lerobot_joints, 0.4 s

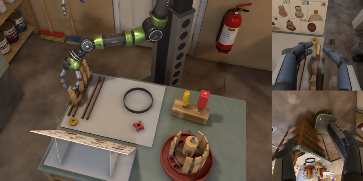R joints 40 0 115 36 -102 144, 389 -380 230, -19 25 -95, -96 -27 12, 126, tips 0 -75 146, 12 74 147, -12 74 147. L joints -18 9 84 -24 -39 146, 657 164 178, 48 57 -67, 73 -68 -6, 26, tips 0 22 146, 12 -21 146, -12 -21 147. Torso joints 837. Base. Camera 802 1046 1233, -32 -51 -80, -85 52 0
{"right_j1.pos": 39.6, "right_j2.pos": 0.0, "right_j3.pos": 114.6, "right_j4.pos": 36.4, "right_j5.pos": -102.4, "right_j6.pos": 143.7, "right_grip.pos": 100, "right_thumb_x.pos": 0.0, "right_thumb_y.pos": -74.9, "right_thumb_z.pos": 145.6, "right_index_x.pos": 11.5, "right_index_y.pos": 73.7, "right_index_z.pos": 146.7, "right_middle_x.pos": -11.5, "right_middle_y.pos": 73.7, "right_middle_z.pos": 146.7, "left_j1.pos": -18.0, "left_j2.pos": 8.8, "left_j3.pos": 83.7, "left_j4.pos": -24.1, "left_j5.pos": -39.4, "left_j6.pos": 146.5, "left_grip.pos": 20, "left_thumb_x.pos": 0.0, "left_thumb_y.pos": 21.8, "left_thumb_z.pos": 145.7, "left_index_x.pos": 11.5, "left_index_y.pos": -21.0, "left_index_z.pos": 146.5, "left_middle_x.pos": -11.5, "left_middle_y.pos": -21.1, "left_middle_z.pos": 146.7, "t1.pos": 837.2, "forward.pos": 0.0, "left.pos": 0.0, "turn_left.pos": 0.0}

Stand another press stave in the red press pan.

{"right_j1.pos": 39.6, "right_j2.pos": 0.0, "right_j3.pos": 114.6, "right_j4.pos": 36.4, "right_j5.pos": -102.4, "right_j6.pos": 143.7, "right_grip.pos": 100, "right_thumb_x.pos": 0.0, "right_thumb_y.pos": -74.8, "right_thumb_z.pos": 145.6, "right_index_x.pos": 11.5, "right_index_y.pos": 73.6, "right_index_z.pos": 146.8, "right_middle_x.pos": -11.5, "right_middle_y.pos": 73.6, "right_middle_z.pos": 146.8, "left_j1.pos": -17.9, "left_j2.pos": 9.4, "left_j3.pos": 78.8, "left_j4.pos": -26.5, "left_j5.pos": -35.9, "left_j6.pos": 150.0, "left_grip.pos": 12, "left_thumb_x.pos": 0.0, "left_thumb_y.pos": 16.8, "left_thumb_z.pos": 145.7, "left_index_x.pos": 11.5, "left_index_y.pos": -16.5, "left_index_z.pos": 146.5, "left_middle_x.pos": -11.5, "left_middle_y.pos": -16.6, "left_middle_z.pos": 146.7, "t1.pos": 837.2, "forward.pos": 0.0, "left.pos": 0.1, "turn_left.pos": 0.0}
